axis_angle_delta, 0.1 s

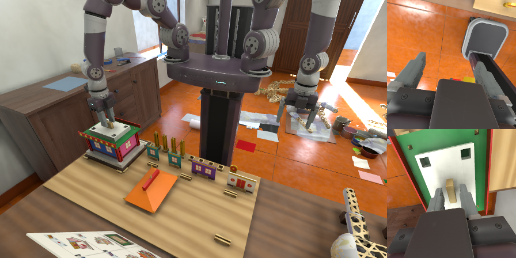R 404 -346 923, 0 0 -100, 100 -1 0, 32. L 166 374 983, 1 1 -100, 0 -100 -1, 94. Base. Camera 893 280 1384, -75 -33 -58, -41 91 1

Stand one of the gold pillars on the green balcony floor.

right position: -0.8 1.1 3.8; rotation: 0.01 0.03 -1.00 5.3
left position: 0.0 0.0 0.0; rotation: -0.91 -0.39 -0.10 0.1
